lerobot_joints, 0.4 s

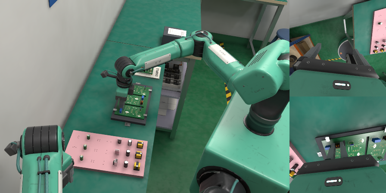R joints 88 42 -96 102 -94 83 38, 586 -192 35, 1 0 -100, 38 -93 1, 16. L joints 109 75 -90 122 105 -103 49, 439 376 223, 0 0 -100, 0 -100 0, 110. Torso joints 542. Camera 109 632 915, 31 -69 -65, -86 -49 11
{"right_j1.pos": 88.2, "right_j2.pos": 41.6, "right_j3.pos": -96.0, "right_j4.pos": 101.8, "right_j5.pos": -93.6, "right_j6.pos": 83.0, "right_j7.pos": 38.4, "right_grip.pos": 14, "left_j1.pos": 109.5, "left_j2.pos": 75.2, "left_j3.pos": -89.6, "left_j4.pos": 122.1, "left_j5.pos": 104.6, "left_j6.pos": -103.4, "left_j7.pos": 48.7, "left_grip.pos": 100, "t1.pos": 541.6}

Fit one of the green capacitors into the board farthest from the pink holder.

{"right_j1.pos": 88.5, "right_j2.pos": 41.7, "right_j3.pos": -95.9, "right_j4.pos": 101.9, "right_j5.pos": -93.3, "right_j6.pos": 83.3, "right_j7.pos": 38.4, "right_grip.pos": 27, "left_j1.pos": 109.5, "left_j2.pos": 75.3, "left_j3.pos": -89.6, "left_j4.pos": 122.1, "left_j5.pos": 104.6, "left_j6.pos": -103.4, "left_j7.pos": 48.7, "left_grip.pos": 100, "t1.pos": 541.6}
